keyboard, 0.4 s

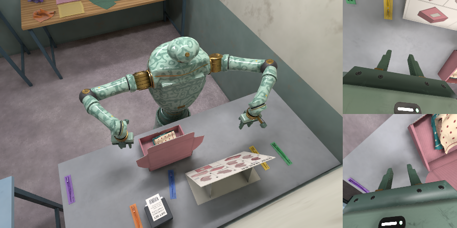R -248 1056 472, -1 100 -1, 100 1 7, 39. L 451 1048 604, 0 100 0, -95 0 -31, 45. Base. Camera 2039, 1 84 55, 100 -1 0

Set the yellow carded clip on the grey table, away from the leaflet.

L> d26 f28 s23 k6 q2 l2
